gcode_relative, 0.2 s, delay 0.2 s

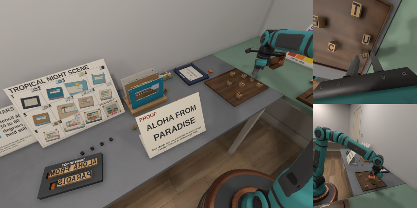R 531 -490 49, 0 0 -100, 43 -90 0, 33. Base. Camera 253 432 632, 57 -37 -73, -59 -80 -6

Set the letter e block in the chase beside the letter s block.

G91 G1 X0.3 Y-0.1 Z-9.9
